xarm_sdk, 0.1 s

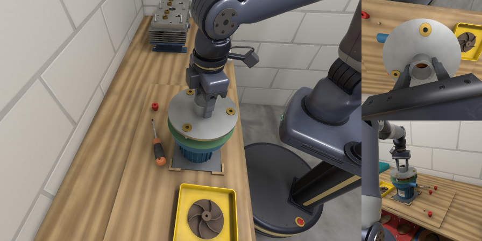R 392 382 240, 1 0 -100, -76 65 0, 49. Base. Camera 262 693 596, 33 -52 -78, -85 -53 0
arm.set_servo_cartesian([391.9, 382.3, 239.9, -179.8, 0.3, -130.8])
arm.set_gripper_position(381)
base.move(0.0, 0.0, 0.0)

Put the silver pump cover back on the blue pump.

arm.set_servo_cartesian([392.4, 382.4, 239.1, -179.8, 0.3, -130.8])
arm.set_gripper_position(304)
